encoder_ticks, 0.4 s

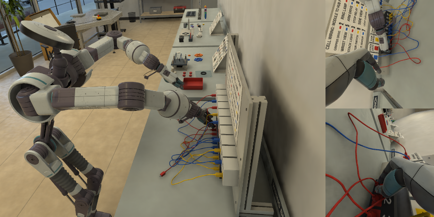R joints 119 5 -130 72 36 -7 30, 899 187 911, 64 1 -77, 6 100 6, 1, tips 21 42 153, 25 71 155, 9 56 79. L joints 134 77 -118 126 41 -47 13, 687 371 1080, 49 42 -77, -70 71 -5, 9, tips 21 -37 153, 23 -79 155, 9 -54 93. Torso joints 483. Base. Camera 836 -1181 1830, -15 85 -50, 99 14 -6
3406,2109,573,2862,2456,1964,2390,1,21,42,153,25,71,155,9,56,79,3568,2929,711,3486,2517,1518,2194,9,21,-37,153,23,-79,155,9,-54,93,483,0,0,2048

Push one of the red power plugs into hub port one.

3407,2091,550,2826,2473,1990,2393,0,24,64,145,28,50,146,9,56,79,3566,2926,710,3482,2518,1520,2194,10,21,-37,154,23,-80,155,8,-54,92,483,0,0,2048
